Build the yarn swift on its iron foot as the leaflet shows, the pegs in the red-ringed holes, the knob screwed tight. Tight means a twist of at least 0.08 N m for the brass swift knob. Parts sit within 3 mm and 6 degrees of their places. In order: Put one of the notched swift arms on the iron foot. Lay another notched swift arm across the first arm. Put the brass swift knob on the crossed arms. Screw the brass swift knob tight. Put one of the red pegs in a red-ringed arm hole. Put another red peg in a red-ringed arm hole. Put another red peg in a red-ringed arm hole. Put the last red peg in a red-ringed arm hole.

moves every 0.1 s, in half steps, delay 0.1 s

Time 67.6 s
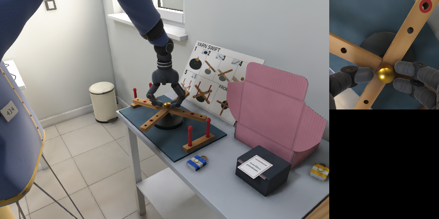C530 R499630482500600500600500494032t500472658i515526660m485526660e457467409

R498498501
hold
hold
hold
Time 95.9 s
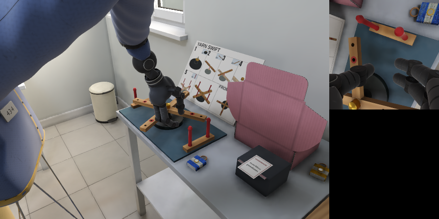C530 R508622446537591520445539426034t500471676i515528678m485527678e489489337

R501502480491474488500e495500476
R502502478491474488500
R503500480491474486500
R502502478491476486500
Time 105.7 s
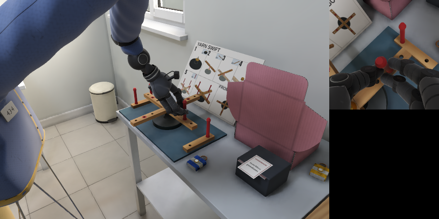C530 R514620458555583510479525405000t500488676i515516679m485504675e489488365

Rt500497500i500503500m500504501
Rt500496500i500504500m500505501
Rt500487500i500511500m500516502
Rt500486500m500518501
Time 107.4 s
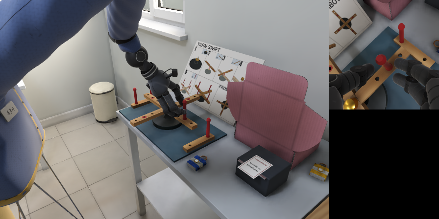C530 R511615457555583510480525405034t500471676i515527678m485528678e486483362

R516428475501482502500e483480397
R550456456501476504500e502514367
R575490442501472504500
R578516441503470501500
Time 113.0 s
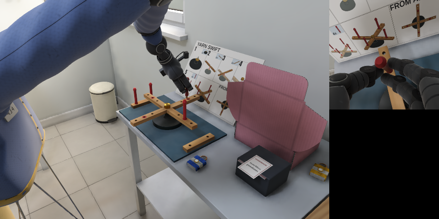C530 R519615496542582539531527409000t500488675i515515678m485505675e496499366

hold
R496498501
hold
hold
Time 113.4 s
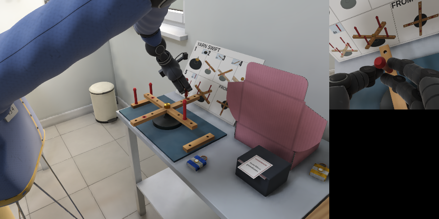C530 R519615496542582539531527409000t500488675i515514678m485504675e496499366

R501500502
R504500505
R505500509
R506500511499500498500
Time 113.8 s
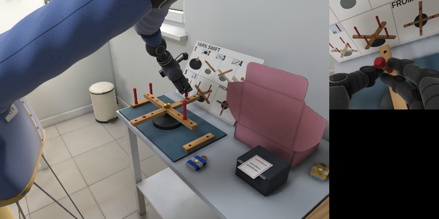C530 R520615497541582539531527409000t500488675i515514678m485504675e497500366

R506502511
R505502509
R503502508501500497500
R501500504
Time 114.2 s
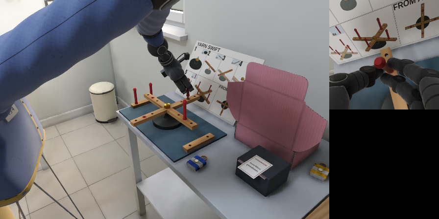C530 R522616498542582539531527409000t500488675i515514678m485504675e497500368

R498502501
R498502501
R496504501
R497506503
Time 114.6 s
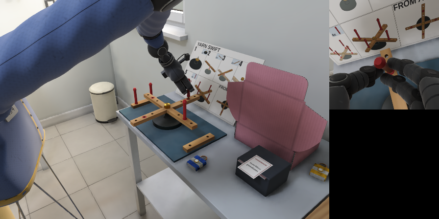C530 R522617498543582539532527409000t500488675i515514678m485504675e497501368

R496510501
R498510501e503506503
R498508501
R496504501
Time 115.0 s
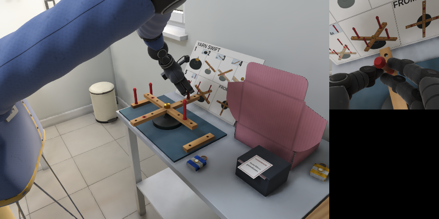C530 R522619498543581539532527409000t500488675i515514678m485504675e498502369

R496504501
hold
R499500503
hold
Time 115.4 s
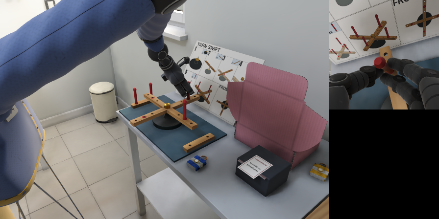C530 R522620498543581539532527409000t500488675i515514678m485504675e498502369

hold
hold
Rt500502499i500495498
Rt500501500i500499500
Rt500498500i500502500m500502500
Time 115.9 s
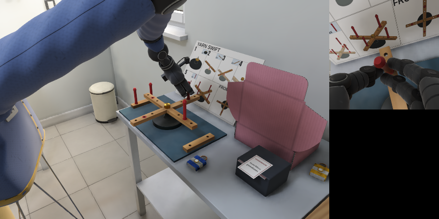C530 R522620499543581539532527409000t500487675i515515678m485504675e498502369

Rt500497500i500503500m500503500
Rt500496500i500504500m500505501
Rt500491500i500508500m500513501
Rt500488501i500511500m500519502
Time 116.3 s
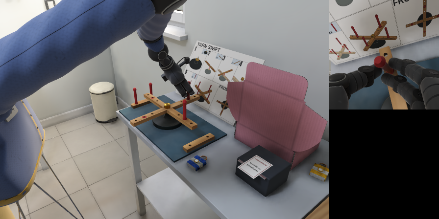C530 R522620499543581539532527409005t500484676i515517678m485506675e498502369

Rt500489501i500508500m500517502
hold
Rm500505501
Rm500503500
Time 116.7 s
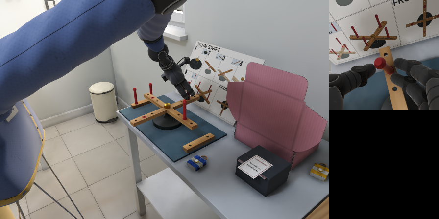C530 R522620499543581539532527409032t500472677i515527678m485525678e498502369

Rm500502500
hold
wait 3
R492486495
R480468486
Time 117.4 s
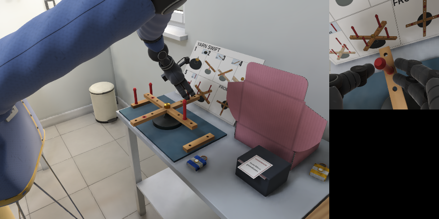C530 R522620498543581539532527409034t500471677i515527678m485527678e498502368

R458456486498492501500
R431460498494480502500
R411476514493466505500e491484488
R402490528494454507500e498496488
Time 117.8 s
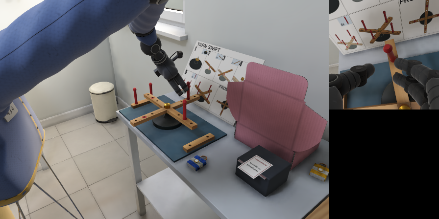C530 R509613497536583542543525413034t500471677i515527678m485527678e495496365

R405496544496446506500
R408498558498440505500
R418498573500436504500
R429502584501436504500
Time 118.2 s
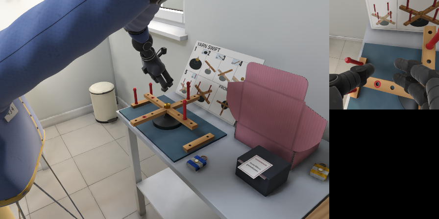C530 R490612508515585551573525437034t500471677i515527678m485527678e496499367

R443522581505440502500e522550537
R456550565509446501500e529566532
R474568544509460501500e532572522
R489566528507476502500
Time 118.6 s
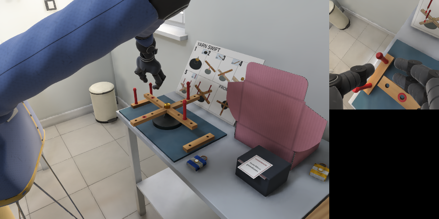C530 R480621522495583555591526468034t500471677i515527678m485527678e500509374

R494548517504488500500
R497522510503494501500
hold
R498498501500500500500
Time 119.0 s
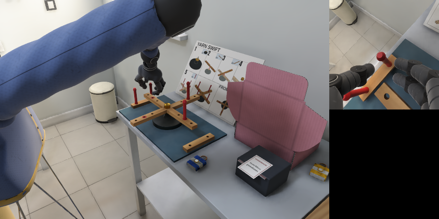C530 R480627524491582556593528475034t500471677i515527678m485527678e503515376

hold
R498508507t500505500i500495500m500496500
R495522517
R493528522t500505500i500495500m500496500
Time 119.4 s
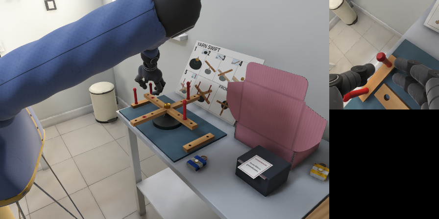C530 R479630525491582556593528474028t500475677i515524678m485525678e503516378

R495526521t500505500i500495500m500496500
R497516514t500505500i500495500m500496500
R496508508t500505500i500495500m500496500
Rt500505500i500495500m500496500
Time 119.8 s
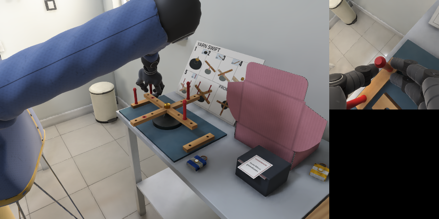C530 R479634528491582556593528474017t500480677i515519678m485521678e503519382

Rt500505500i500495500m500496500
Rt500505500i500495500m500496500
Rt500505500i500495500m500496500
Rt500500499i500499500m500496500
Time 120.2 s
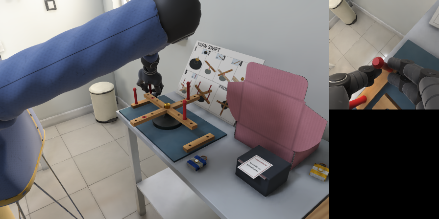C530 R479634528491582556593528474008t500486677i515515679m485516678e503519382

Rt500499499m500496500
Ri500500499m500496500
Rm500496500
Rt500499500m500495500
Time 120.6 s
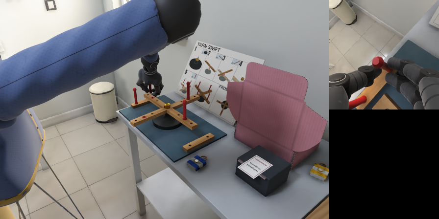C530 R479634528491582556593528474007t500484676i515515678m485512678e503519382

Rm500495500
R498490501t500501500i500498500m500500499
R498472501t500505499i500496499m500498499
R498452501498508501500t500508497i500493498m500497498
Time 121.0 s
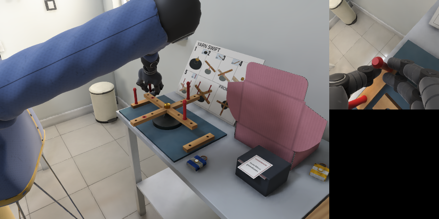C530 R479632528491582556593528474004t500485676i515514678m485508677e503518381

R496436500496518500500t500508497i500493497m500496498
R493430494496528500500i500492497m500496498e477444500
R491434486496532500500e473440497
R488446474496534500500m500499500
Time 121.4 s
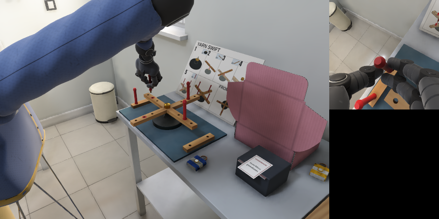C530 R478619526501583555587527458000t500487675i515514678m485504675e498507380

R489458466497536499500
R489472459497536499500i500491497
R490486455499534498500
R488494451499534498500
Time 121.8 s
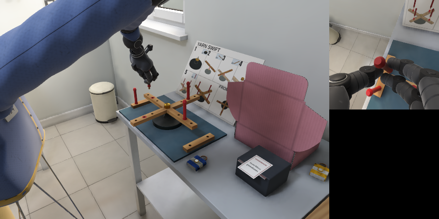C530 R477612518515584552573527437000t500487675i515514678m485504675e495499378

R487498447499536498500
R485504444501536497500
R484506440503534497500e483472500
R487508443502530499500
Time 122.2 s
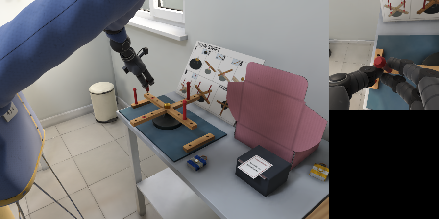C530 R475613506528583549556527422000t500487675i515514678m485504675e491493377

R489512453500520500500
R493512470499512498500
hold
hold
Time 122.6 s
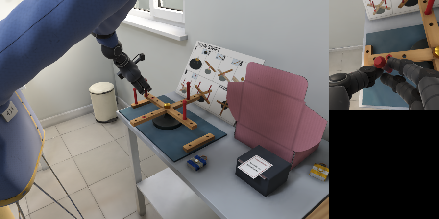C530 R474615499534582546547528417000t500487675i515514678m485504675e490491377

R496498501
hold
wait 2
R498500501
hold
